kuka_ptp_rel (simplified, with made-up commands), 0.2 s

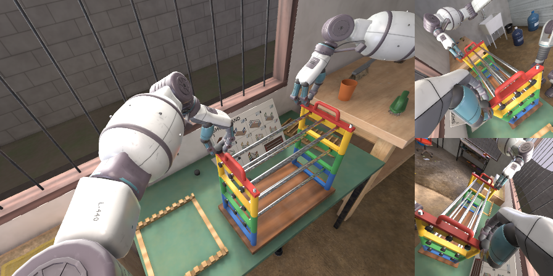R joints 91 53 -70 99 106 -77 -42, 660 -206 414, -1 -9 -100, 8 99 -9, 20, tips 15 37 151, 34 73 153, 9 82 153. L joints 109 53 -95 95 121 -72 -60, 661 214 415, 2 9 -100, 12 99 9, 20, tips 30 -39 152, 34 -80 154, 8 -79 153. Torso joints 542. Base. Camera 211 444 918, 68 -30 -67, -51 -85 -13

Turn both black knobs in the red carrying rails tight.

R: PTP_REL {A1 -0.03, A2 0.10, A3 0.05, A4 -0.04, A5 0.04, A6 -0.04, A7 -0.14}
R: GRIP(5.1)
R: SET_thumb({thumb_x 1.6, thumb_y -3.1, thumb_z 2.0})
R: SET_index({index_x -0.6, index_y 2.0, index_z 1.4})
R: SET_middle({middle_x 0.2, middle_y 2.8, middle_z 1.8})
L: GRIP(4.7)
L: SET_thumb({thumb_x -2.4, thumb_y 3.7, thumb_z 1.0})
L: SET_index({index_x 0.3, index_y -4.4, index_z 1.8})
L: SET_middle({middle_x 0.4, middle_y -1.2, middle_z 0.0})
